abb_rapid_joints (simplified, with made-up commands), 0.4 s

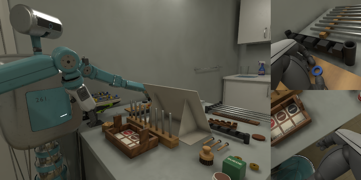R joints 90 22 -71 93 -82 93 -107, 412 -6 235, -72 23 -66, 69 19 -69, 96, tips 15 -12 123, 21 106 124, 4 106 125. L joints -6 67 15 38 34 -47 103, 202 894 8, 32 26 -91, 63 -78 -1, 18, tips 17 -24 106, 17 -70 108, 6 -44 74. Torso joints 288. Base. Camera 921 -325 416, -60 78 -18, 79 61 -4
T_ROB_R: MoveAbsJ [90.5,21.6,-71.3,93.4,-81.9,92.6,-107.4], v10, fine, tool0;
T_ROB_R: g_MoveTo 96.0;
T_ROB_R: Set_thumb [15.0,-12.1,123.1];
T_ROB_R: Set_index [21.2,105.7,124.2];
T_ROB_R: Set_middle [4.0,106.3,125.3];
T_ROB_L: MoveAbsJ [-5.7,66.6,15.4,37.8,33.8,-46.7,103.2], v10, fine, tool0;
T_ROB_L: g_MoveTo 17.5;
T_ROB_L: Set_thumb [17.2,-24.4,105.9];
T_ROB_L: Set_index [17.2,-69.9,107.6];
T_ROB_L: Set_middle [6.3,-43.9,73.9];
Set_torso [287.9];
Set_base [0.0,0.0,0.0];

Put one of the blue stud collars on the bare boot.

T_ROB_R: MoveAbsJ [90.5,21.5,-71.4,93.2,-81.9,92.6,-107.4], v10, fine, tool0;
T_ROB_R: Set_thumb [15.0,-12.0,123.1];
T_ROB_R: Set_index [21.2,105.6,124.3];
T_ROB_L: MoveAbsJ [-1.8,66.2,13.3,35.1,33.1,-45.8,101.9], v40, fine, tool0;
T_ROB_L: g_MoveTo 16.6;
T_ROB_L: Set_thumb [17.2,-26.0,106.7];
T_ROB_L: Set_index [17.2,-67.4,107.6];
T_ROB_L: Set_middle [6.4,-43.9,74.0];
Set_base [0.1,-0.2,0.0];
